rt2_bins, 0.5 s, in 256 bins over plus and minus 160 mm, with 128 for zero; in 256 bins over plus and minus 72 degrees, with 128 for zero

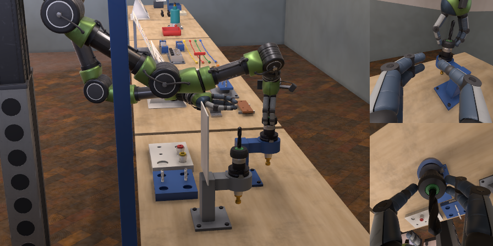R 747 -253 1026, -1 -2 -100, -40 -92 2, 51, tips 0 -34 145, 12 33 147, -12 34 146. L 650 -104 1030, 82 -57 -9, -57 -82 -2, 24, tips 0 21 145, 12 -20 146, -12 -20 147. Base. Camera 152 -1966 1640, 16 93 -33, 98 -18 -1

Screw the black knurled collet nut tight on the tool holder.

0 129 128 129 128 127 160 196 128 145 124 128 115 125 128 115 126 128 128 128 128 128 128 207 128 128 128 128 128 128 128 128 128 128 128 128
